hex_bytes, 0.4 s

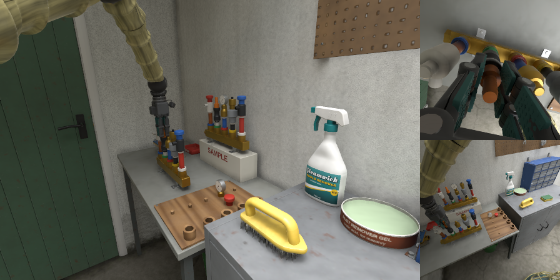R -237 245 1010, 1 100 0, 52 0 -85, 22. Camera 449, -1 28 96, 100 4 0

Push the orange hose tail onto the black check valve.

7FE8017F37F880A81CB42
